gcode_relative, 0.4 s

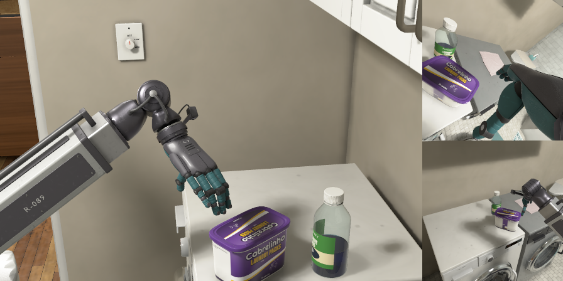R 560 63 216, 5 -2 -100, 60 -80 4, 93, tips 15 -23 116, 21 116 111, 4 118 115, -13 118 112, -29 113 90. Camera 481 -1005 806, 8 92 -39, 99 -10 -2

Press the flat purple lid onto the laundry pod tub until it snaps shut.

M2
